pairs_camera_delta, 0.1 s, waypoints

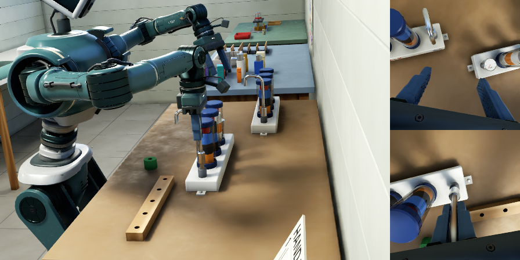R 8 13 1393, 9 95 30, -19 31 -93, 9. L 88 -211 1808, 40 92 3, -59 28 -76, 73. Base. Camera 588, -8 -95 -30

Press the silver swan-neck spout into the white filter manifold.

R: position x=+0 y=+1 z=+0 rotation rx=-0.1 ry=+0.3 rz=-0.2 grip=-9 | L: position x=+0 y=+0 z=+0 rotation rx=+0.1 ry=+0.2 rz=-0.1 | base forward=+0 left=+0 turn_left=+0.0
